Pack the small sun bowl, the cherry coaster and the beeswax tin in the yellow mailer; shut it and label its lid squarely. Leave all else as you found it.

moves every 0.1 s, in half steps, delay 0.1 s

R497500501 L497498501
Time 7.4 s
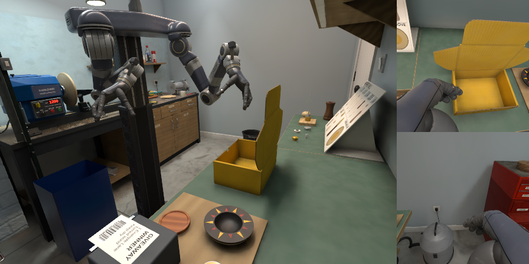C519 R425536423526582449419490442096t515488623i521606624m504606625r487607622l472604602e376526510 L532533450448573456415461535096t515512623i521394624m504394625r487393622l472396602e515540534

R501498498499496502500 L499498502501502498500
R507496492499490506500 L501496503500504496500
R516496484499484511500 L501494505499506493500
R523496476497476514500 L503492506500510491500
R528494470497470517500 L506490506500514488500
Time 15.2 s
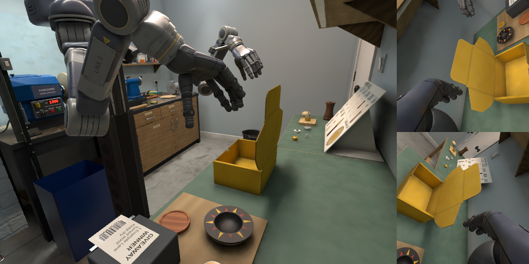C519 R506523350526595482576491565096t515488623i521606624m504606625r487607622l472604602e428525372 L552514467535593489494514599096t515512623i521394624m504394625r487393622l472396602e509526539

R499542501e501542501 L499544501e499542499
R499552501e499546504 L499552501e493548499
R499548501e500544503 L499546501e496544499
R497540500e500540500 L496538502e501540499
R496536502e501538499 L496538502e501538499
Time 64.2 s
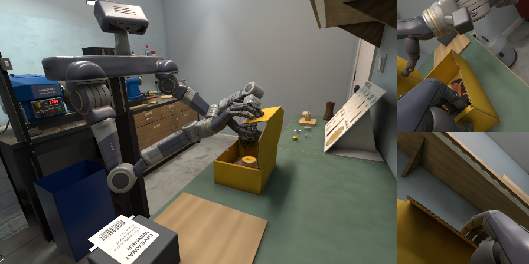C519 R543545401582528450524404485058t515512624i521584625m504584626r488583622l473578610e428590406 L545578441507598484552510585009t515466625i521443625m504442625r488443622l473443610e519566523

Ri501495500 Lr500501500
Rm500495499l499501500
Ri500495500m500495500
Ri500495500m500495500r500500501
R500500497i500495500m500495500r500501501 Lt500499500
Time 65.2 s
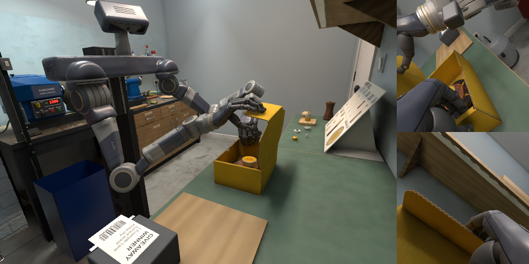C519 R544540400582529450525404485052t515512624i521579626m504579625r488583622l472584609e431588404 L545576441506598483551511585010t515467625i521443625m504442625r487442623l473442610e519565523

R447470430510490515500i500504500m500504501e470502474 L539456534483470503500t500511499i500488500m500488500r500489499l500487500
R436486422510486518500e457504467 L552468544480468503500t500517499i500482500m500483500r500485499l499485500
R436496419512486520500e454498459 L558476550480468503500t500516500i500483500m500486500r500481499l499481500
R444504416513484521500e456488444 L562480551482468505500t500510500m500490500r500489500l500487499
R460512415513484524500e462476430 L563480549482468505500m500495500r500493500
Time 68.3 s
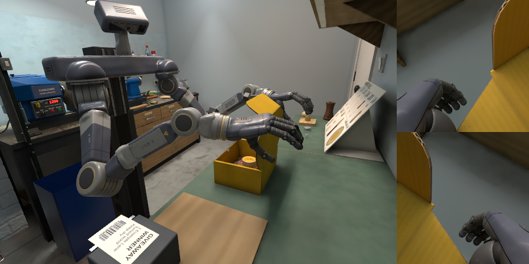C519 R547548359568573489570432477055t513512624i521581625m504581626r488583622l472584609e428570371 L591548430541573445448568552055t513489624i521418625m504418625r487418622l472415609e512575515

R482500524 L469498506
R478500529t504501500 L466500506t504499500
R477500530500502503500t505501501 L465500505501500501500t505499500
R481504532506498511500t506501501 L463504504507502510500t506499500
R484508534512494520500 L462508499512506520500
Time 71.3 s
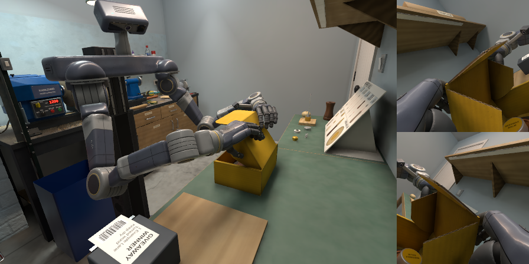C519 R533559391561569538557428540055t516512625i521583625m504581626r488583622l472584609e426579381 L556559427493570429510572569055t516488624i520417625m504418625r487418622l472415609e506579512

R487518507487502476500 L486520506485500475500t499499501
R492514506490502482500i500498500 L490514504490500482500t499499501i501504500
R494508503493500490500 L493510502496500490500
R497504503496500496500t499502500i501499500 L497506500498500496500t499498500
hold
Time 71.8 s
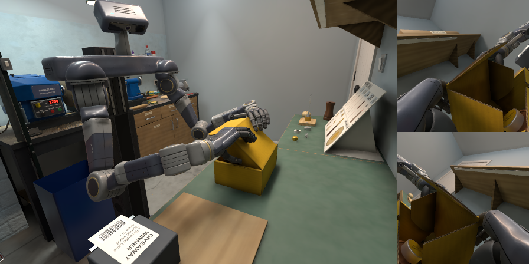C519 R531563392573561531543424549055t515512624i520581625m504581626r488583622l472584609e421584388 L553563429506561421524576560056t515489625i521418625m504418625r487418622l472415609e498585513

hold
Li500504500
R499496499t499498500i500503500m500504500r500504500l500504500
R495486487502502504500t499493500i500508500m500508500r500507500l501505500
R489472473503506511500t500492500i500508500
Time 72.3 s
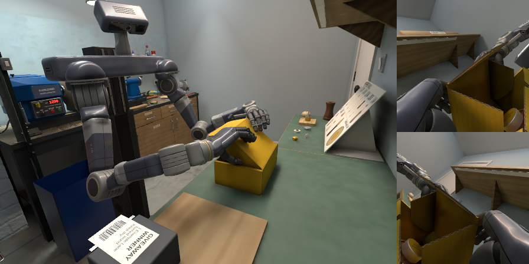C519 R531562392573561530543424549059t514510625i521583626m504584626r488585622l472587610e421585388 L554563429506561421525576560056t515488625i521418625m504418625r487418622l472415609e498585513

R484456468505512521500l500503499 Lt499498499
R481448468506514528500t501498500i500501500 L497500500
R481450488506516531500t501500500
R483456506508516532500 Lt500497500
R483458517508516532500 Li500505500
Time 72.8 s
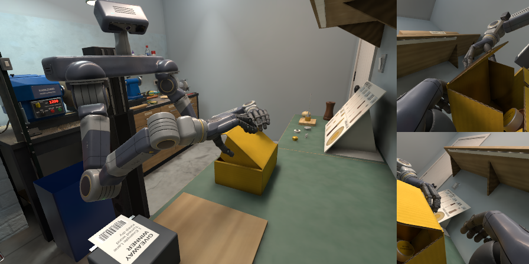C519 R527552385562574526563433540071t515504625i521590626m504589626r488589622l473589609e423578379 L554563429506561421524576560056t514489624i521418625m504418625r487418622l472415609e498585513

R485460519508516532500
R483460517508516532500e520448456
R483460517508516532500
R486460517508516532500
R491464524508516532500 Lt501496501
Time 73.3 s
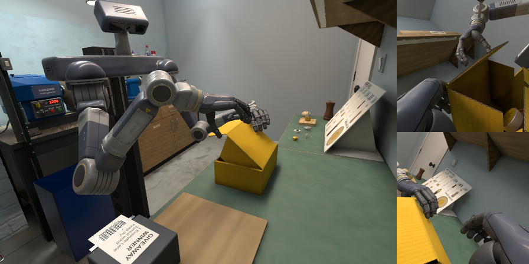C519 R522542389540588524586454524071t515504625i521589626m504589626r488589622l473589609e428565367 L553563429506561421524576560056t514489624i521418626m504418625r487418622l472415609e498585513

R501476540508516532500
R513488556506516531500 Lt501496500
R526498572506516531500
R533508581508516532500
R533518581508514530500 Li501505499
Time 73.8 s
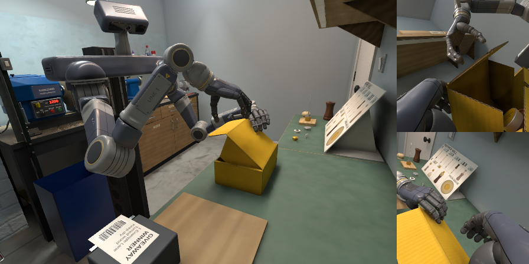C519 R523537402515595525598482507071t515504625i521589626m504589626r488589622l473589609e442549364 L553563429506561421524576560055t515488625i521418626m504418625r487418622l472415609e498585513

R527526570505512524500e552472527
R514532544503508514500 Lt501497500
R503532517502504504500 Li500506500
R497520503
R497506500500500500500
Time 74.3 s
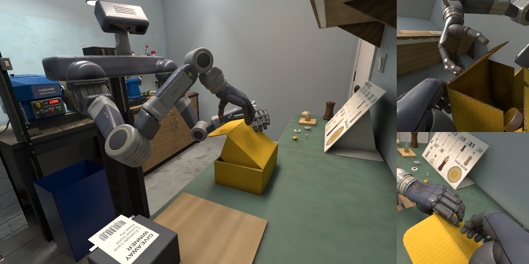C519 R529545417500596529600501497071t515504625i521589626m504589626r488589622l473589609e453545370 L554563429506561421524576560055t515488624i521418625m504418625r487418622l472415609e498585513

hold
hold
hold
Li500506500
Re504510510
Re512526525
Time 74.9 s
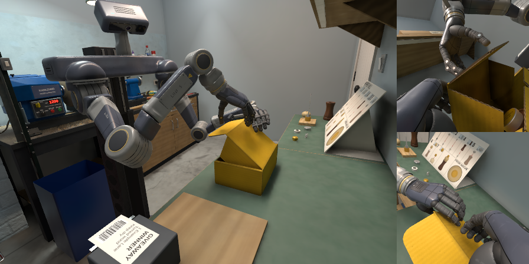C519 R529545417500596529600501497071t515504625i521589626m504589626r488589622l473589609e452546370 L554563429506561421524576560055t515488624i521418625m504418625r487418622l472415609e498585513

Re518534536
Re519536543
Re519532543
Re515522534
hold
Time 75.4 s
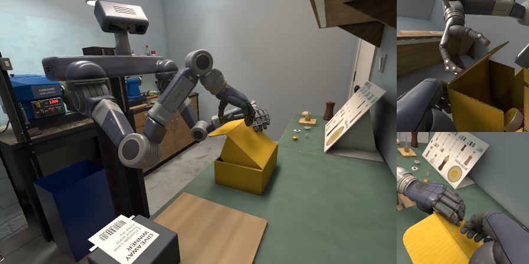C519 R529545417500596529600501497071t515504625i521589626m504589626r488589622l473589609e457554379 L554563429506561421524576560055t515488624i521418625m504418625r487418622l472415609e498585513

Lt500497500
hold
hold
R494506500498498496500 L511488503506500497500
R492512503497498494500 L528478505514502497500
R492512503 L541472500524504495500
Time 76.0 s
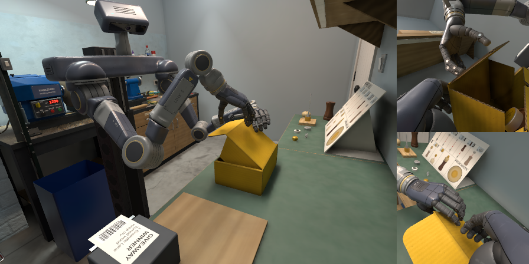C519 R529546417501596528600500498071t515504625i521589626m504589626r488589622l473589609e457556381 L555562429506562422525575561054t515488625i521420625m504418625r487418622l472415609e500584513

R496508502499500499500 L545474490531506494500t500501500i499500500
R497508500 L535488472534508494500i500496500
R497508500t500501500 L522506457534506494500t500502500i500495500
R497508500499500499500 L516514452532506492500
R497506500i500499500 L516514452534506491500t500501500
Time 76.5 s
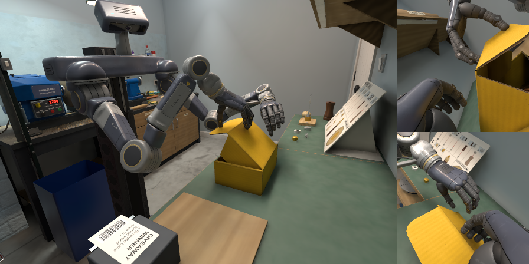C519 R528548418502596527600498498071t515504625i521590626m504589626r488589622l473589609e455559381 L565559426505579439532556576052t515487624i521421625m504418625r487418622l472415609e518568509

R497506500497500494500 L517514450535506492500
R497504500496500490500t499501500 L514516450534506494500
R497504500494500492500 L502522446534506494500
R497504500494500492500 L486532442534506491500e513442443
R497504500496500490500t499502500 L470542438534506491500
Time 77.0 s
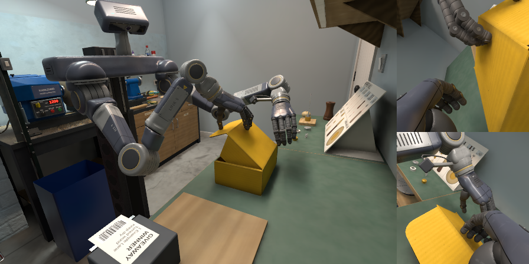C519 R528550417508597524600492498071t515504625i521589625m504589626r488589622l473589609e453561382 L569566411508595471540523589054t515488624i521419625m504418625r487418622l472415609e527551496

R497506500494500489500 L459548442530504492500
R497508500488500483500 L457536461521504495500
R500512500485500478500 L464520485511502497500
R503514500485500478500 L479508499504500498500
R506516497487500479500
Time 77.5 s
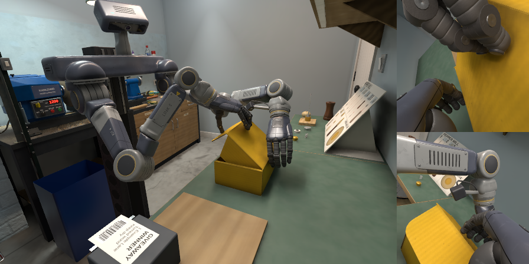C519 R529552417522596515598478499070t515505624i521589625m504589626r488589622l473589609e448567382 L560576400513599495545499589055t515488624i521419625m504418625r487418622l472415609e526545485

R510516493491500486500
R513518493
R517518491501500501500 Li501499500
R517516491506500506500
R511516494
